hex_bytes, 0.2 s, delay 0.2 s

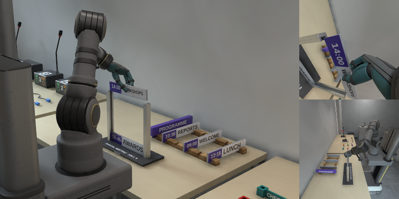R -82 442 1544, 39 82 -41, 75 -2 67, 3, tips 13 31 105, 20 47 106, 6 47 106. Base. Camera 698, 0 30 95, 100 -1 0

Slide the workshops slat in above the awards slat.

82D801831800812800FE7800800800800800800800800800800800800
